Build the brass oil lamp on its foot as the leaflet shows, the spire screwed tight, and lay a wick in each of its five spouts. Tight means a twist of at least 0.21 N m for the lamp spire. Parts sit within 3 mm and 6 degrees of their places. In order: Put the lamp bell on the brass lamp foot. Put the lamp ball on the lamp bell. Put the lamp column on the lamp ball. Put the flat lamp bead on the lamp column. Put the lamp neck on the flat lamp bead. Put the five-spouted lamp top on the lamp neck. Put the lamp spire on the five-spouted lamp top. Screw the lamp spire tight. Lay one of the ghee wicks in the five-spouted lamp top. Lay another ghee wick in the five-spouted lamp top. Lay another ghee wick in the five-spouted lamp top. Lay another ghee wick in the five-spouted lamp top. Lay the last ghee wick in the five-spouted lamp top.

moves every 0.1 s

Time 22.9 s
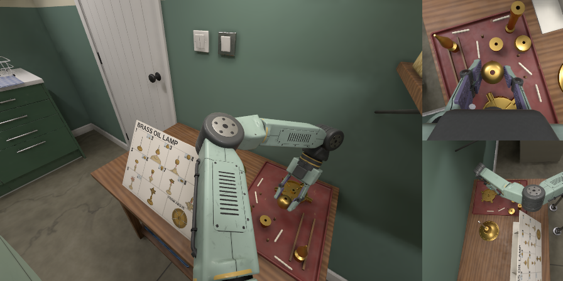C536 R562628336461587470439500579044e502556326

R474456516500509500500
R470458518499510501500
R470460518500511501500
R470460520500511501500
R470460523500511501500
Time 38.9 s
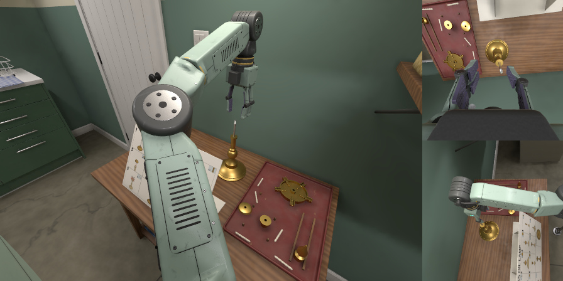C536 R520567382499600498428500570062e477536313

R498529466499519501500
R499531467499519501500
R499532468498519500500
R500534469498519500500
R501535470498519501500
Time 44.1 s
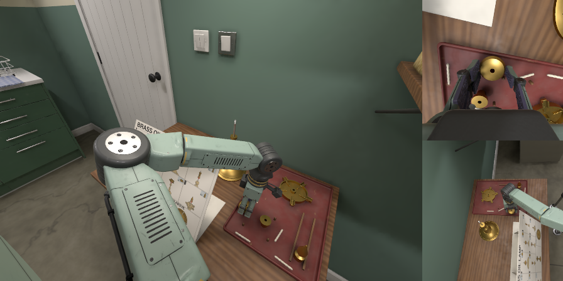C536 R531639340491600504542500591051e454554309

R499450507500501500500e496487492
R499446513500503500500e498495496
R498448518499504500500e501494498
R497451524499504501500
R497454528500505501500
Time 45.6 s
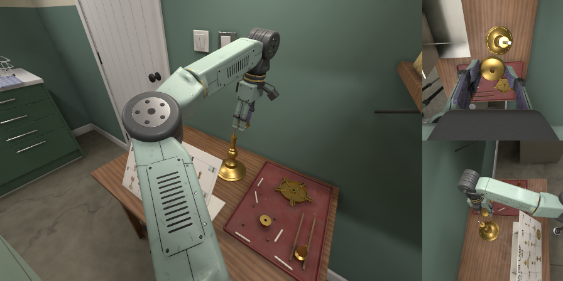C536 R526574380492600505563501577051e473539313

R499495505
hold
hold
hold
hold
R497500509501500501500
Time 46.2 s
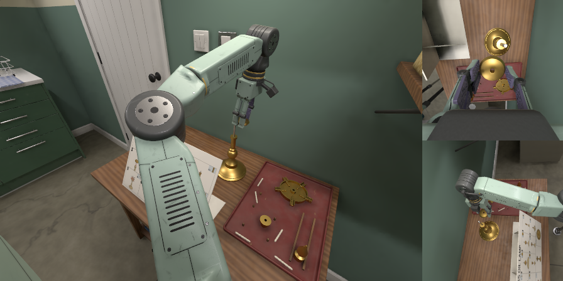C536 R526573381492600506564500577051e474538313

R494501518
R492502524
R492503524501500501500
R494503519502500501500
R496505513
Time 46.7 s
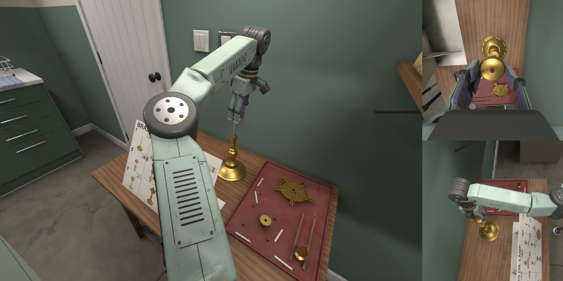C536 R523574392491599507564500577051e480540316

R498507506
R499507502
R500507500
R500506500
R500504500
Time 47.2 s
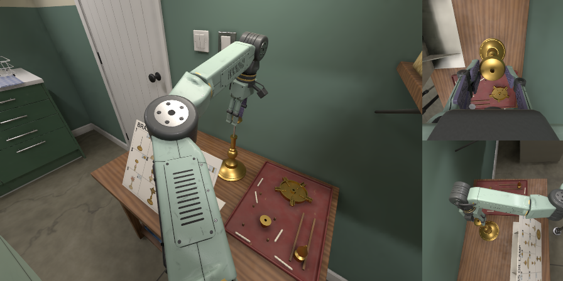C536 R522578394491599508564500577051e479542317

hold
hold
hold
R500509500
R500520500
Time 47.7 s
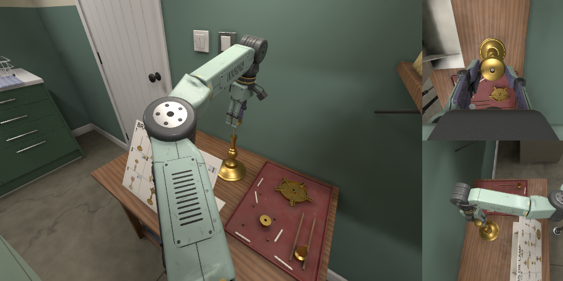C536 R522581394491599508564500577051e478543317

R500530500
R500532500
R500527499
R500519499
R500512500
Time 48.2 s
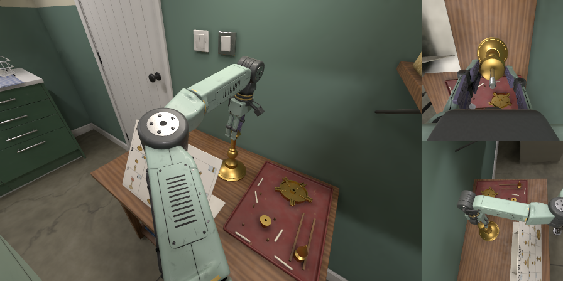C536 R522594394491599508564500577051e474549318

R500508500500500500516
R500504500
hold
hold
hold
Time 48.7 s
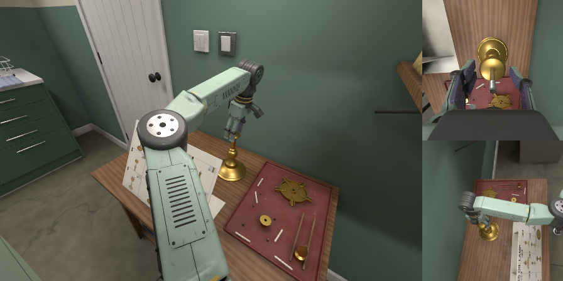C536 R522596394491599508564500577067e473550318

hold
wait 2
R505490495
R511480488500499500500
R518474477500497499500
R522478467499493499486
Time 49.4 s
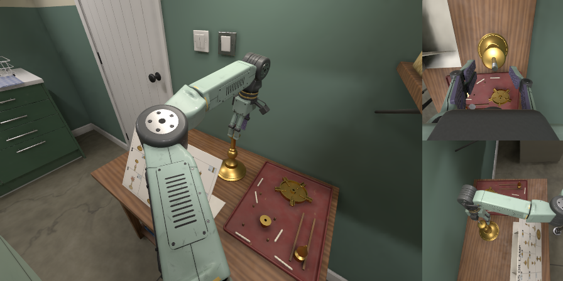C536 R526590389491599508562499578067e473546317

R521493460499489499500
R518511456498486498500
R513526457498484498500
R511534459498483498500
R509536460498483498500
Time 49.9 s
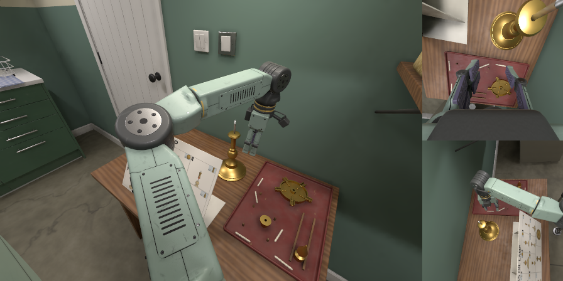C536 R535596367492600505542499591053e467545313

R509537459498483497500
R509536460498484497500
R510537459498483497500
R509535461499484497500e487520500
R509535461499484497500e488524502
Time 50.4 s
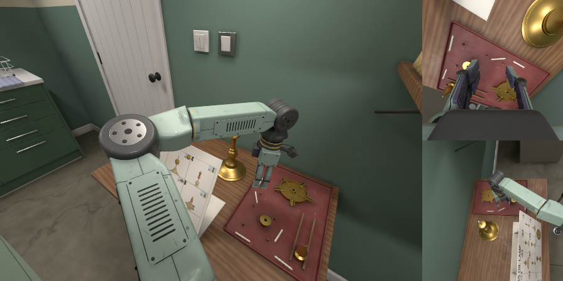C536 R540615346496600501513499599054e459550311

R509535462499484497500e491519501
R509535462499484498500
R508531465499486498500
R507525471499488498500
R504516482500492498500
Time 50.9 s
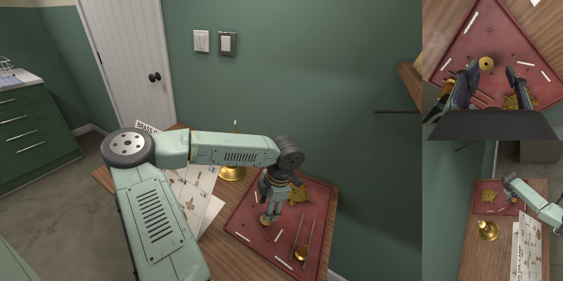C536 R544631328499600500486500599053e457557312

R503510489500495499500
hold
hold
R500500500
hold
hold
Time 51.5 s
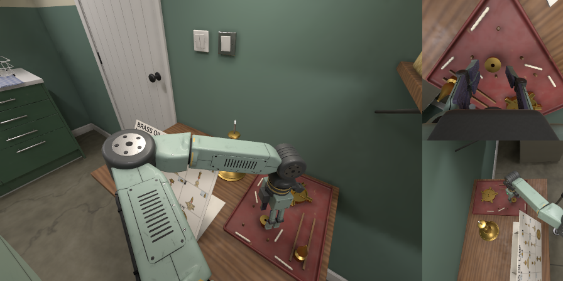C536 R545634325500600500482500598053e457558312

R500510500
R499520500
R499521500
R500514500
R501506500
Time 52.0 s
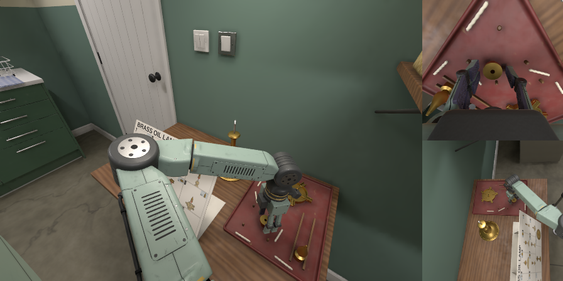C536 R545641325500600500482500598054e457561313

R500502500
hold
R500500500500500500460
R500500500500500500460
R500500500500500500460
R500500500500500500460
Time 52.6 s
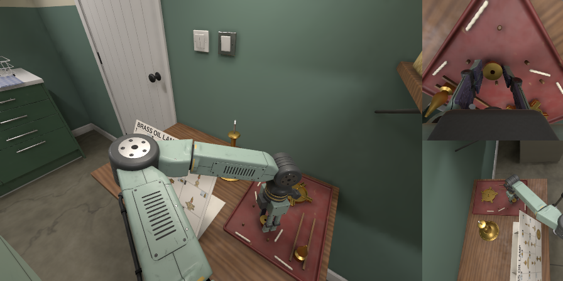C536 R545641325500600500482500598037e457561313

R500500500500500500462
hold
hold
hold
hold
hold
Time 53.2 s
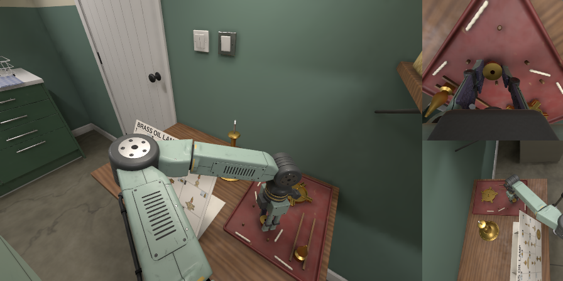C536 R545641325500600500482500598035e457562313

R500486501
R499471502
R498456505500498500500
R496449510500495500500
R494446519500492500500
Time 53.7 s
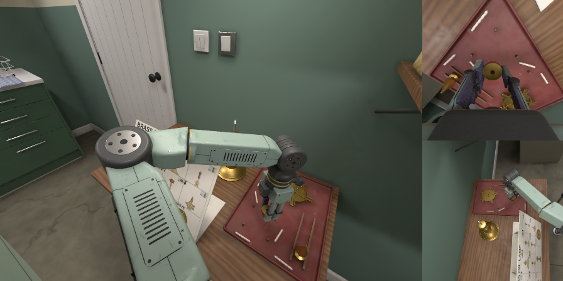C536 R544625328500600500479500598035e456554310

R492450525499490500500
R490453533499488500500e500487495
R488459538500485500500e501501501
R486463542501483500500e503502503
R485467543501483501500
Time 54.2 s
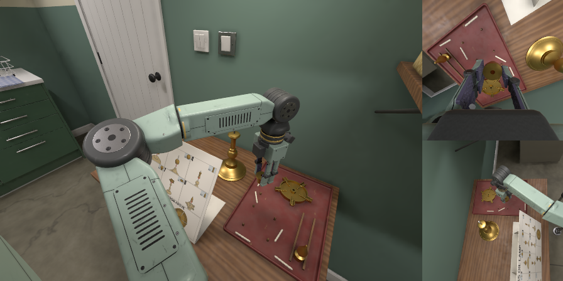C536 R538602345501600499457501590035e456549308

R485467544501482501500
R485466545500482500500
R485467545500482500500
R485467546501482501500
R485467545501482501500
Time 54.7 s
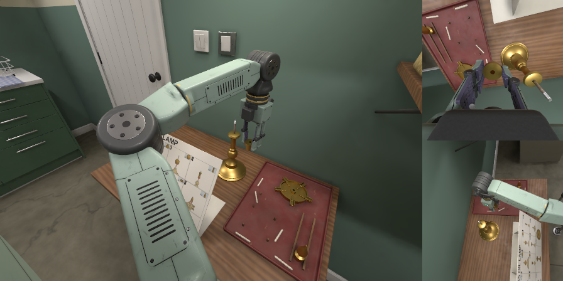C536 R531586365501600499433502574035e464543310

R486467545501482500500
R487470541501484500500
R489476534502487501500
R492483523502491501500
R495490514501494501500
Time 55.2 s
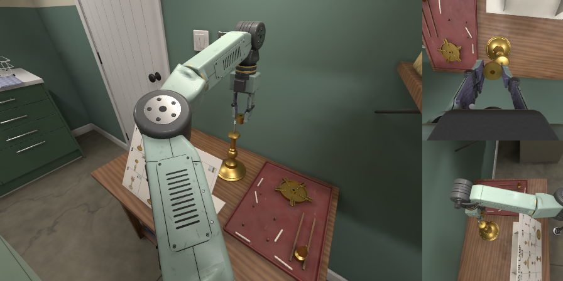C536 R524571386501600500415501552035e477538314

R498496507
hold
hold
hold
hold
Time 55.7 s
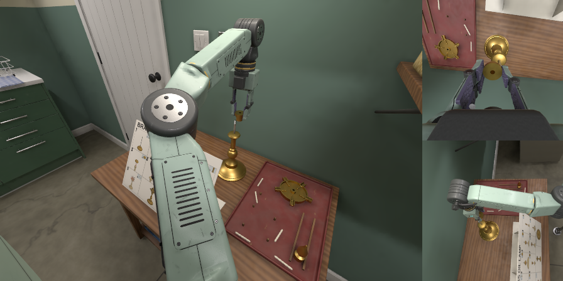C536 R524570388501600500413500550035e479538315

R497501510499500501500
R494503518
R494506518498500501500
R495507512
R498507506
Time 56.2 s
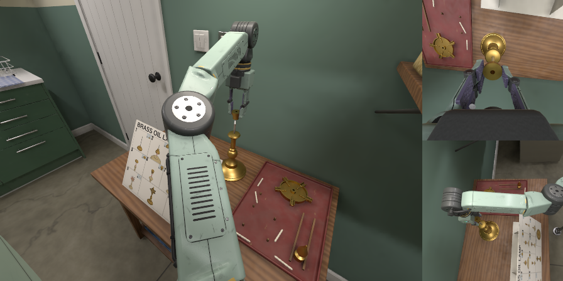C536 R522572394499600498413501550035e486541318

R499508502
R500508500
R500507500
hold
hold
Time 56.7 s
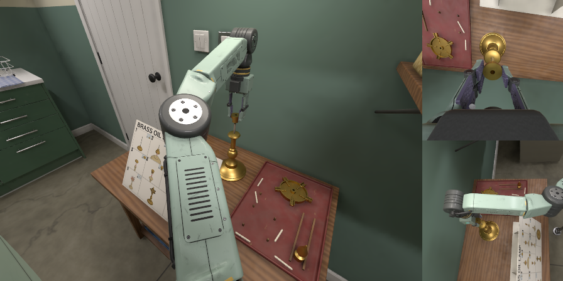C536 R521575395499600498413500550035e485542319

hold
R500512500
R500524500
R499529500
R500525500
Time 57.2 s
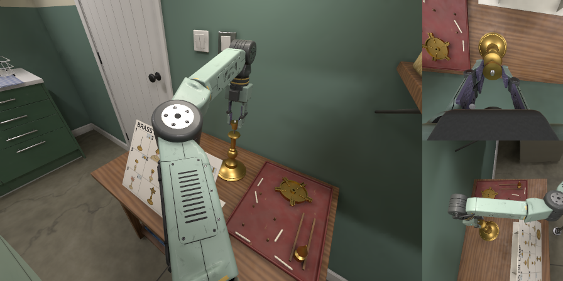C536 R521584395499600498413500550035e481545319

R500519501
R500513501500500500519
R500506501
hold
hold
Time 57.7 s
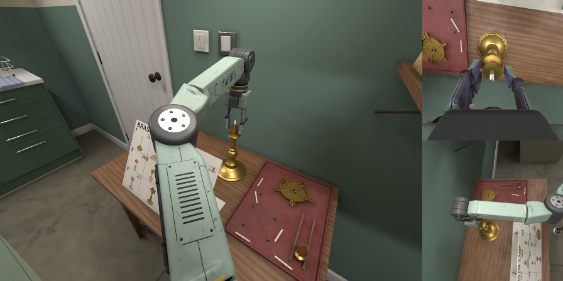C536 R521589395499600498413500550050e479548319

hold
hold
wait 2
R500487500
R500473500
R501458499
